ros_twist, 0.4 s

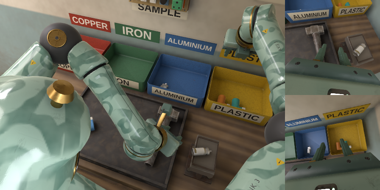R 736 -218 254, 50 7 -86, 16 -99 1, 48. L 437 -123 108, 66 -21 -72, -33 -94 -3, 40. Base. Camera 86 -189 711, 58 29 -76, 45 -89 0

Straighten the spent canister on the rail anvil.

right_twist: {linear: {x: 0.000, y: 0.000, z: 0.000}, angular: {x: 0.00, y: 0.00, z: 0.00}}
right_gripper: {position: 0.048}
left_twist: {linear: {x: -0.043, y: -0.075, z: 0.056}, angular: {x: 0.10, y: 0.14, z: -0.65}}
left_gripper: {position: 0.040}
cmd_vel: {linear: {x: 0.000, y: 0.000}, angular: {z: 0.000}}
